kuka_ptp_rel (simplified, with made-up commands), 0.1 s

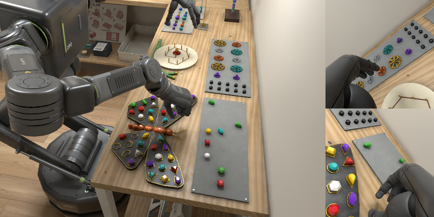R joints 115 49 -117 117 -118 47 -124, 502 -149 836, 0 0 -100, 90 43 0, 10, tips 15 29 125, 15 64 126, 6 44 74, -10 40 66, -21 39 60. L joints 84 60 -53 130 66 -98 60, 449 231 961, 0 0 -100, -100 0 0, 96, tips 15 12 123, 21 -106 124, 4 -106 125, -13 -107 122, -28 -104 102. Torso joints 193. Base. Camera 583 -776 1467, -15 71 -69, 98 20 0

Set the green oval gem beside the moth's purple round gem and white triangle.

R: PTP_REL {A1 -0.84, A2 -3.40, A3 0.77, A4 -3.79, A5 1.92, A6 -1.18, A7 -2.34}
R: GRIP(10.1)
